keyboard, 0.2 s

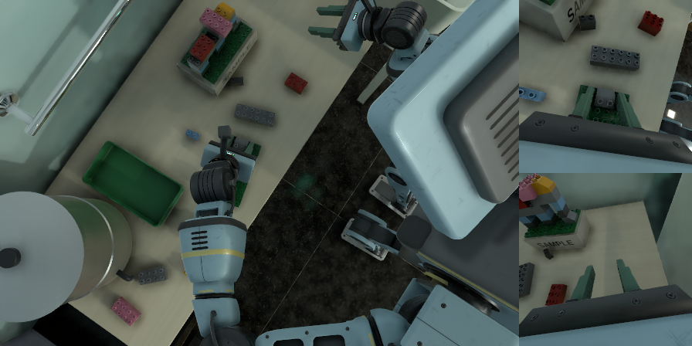R 127 934 439, -74 58 33, 40 0 92, 41. L -56 988 161, 21 82 53, 94 -1 -35, 40. Base. Camera 1014, -1 100 9, 100 1 0

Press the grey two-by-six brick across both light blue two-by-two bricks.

L> s1
